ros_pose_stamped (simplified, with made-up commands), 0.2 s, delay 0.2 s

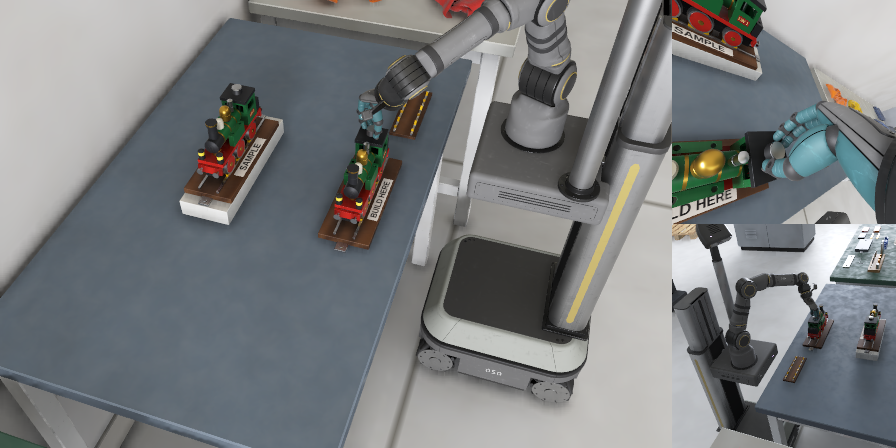R 385 272 154, -1 0 -100, 70 -71 0, 26, tips 13 18 105, 20 56 105, 5 56 105. Base. Camera 100 1338 1061, 22 -64 -74, -95 -31 -1
pose: {position: {x: 0.3849, y: 0.2724, z: 0.1537}, orientation: {x: -0.926, y: -0.378, z: 0.004, w: 0.000}}
gripper: {position: 0.0255}
thumb: {thumb_x: 0.0132, thumb_y: 0.0179, thumb_z: 0.1048}
index: {index_x: 0.0199, index_y: 0.0557, index_z: 0.1052}
middle: {middle_x: 0.0052, middle_y: 0.0564, middle_z: 0.1051}
base: {forward: 0.0000, left: 0.0000, turn_left: 0.000}

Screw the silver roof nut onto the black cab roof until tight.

pose: {position: {x: 0.3833, y: 0.2743, z: 0.1545}, orientation: {x: -0.633, y: -0.774, z: 0.001, w: 0.001}}
gripper: {position: 0.0256}
thumb: {thumb_x: 0.0132, thumb_y: 0.0198, thumb_z: 0.1047}
index: {index_x: 0.0199, index_y: 0.0579, index_z: 0.1052}
middle: {middle_x: 0.0051, middle_y: 0.0576, middle_z: 0.1051}
